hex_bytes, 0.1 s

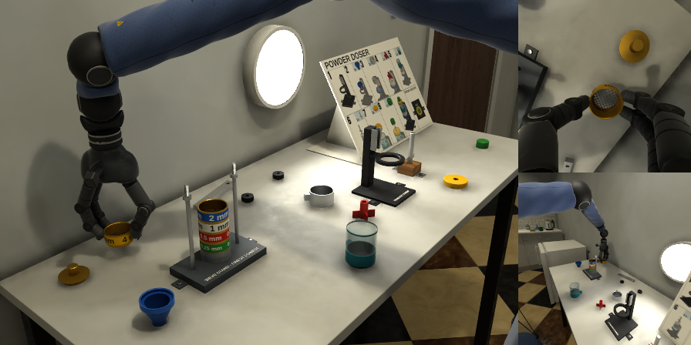R -292 544 960, 0 100 0, -97 0 24, 48, tips 0 -35 176, 15 36 178, -15 36 178. Base. Camera 604, -1 41 91, 100 2 0

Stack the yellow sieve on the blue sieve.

7FC8047DE800800800C738007F180180080D801800800800800800800
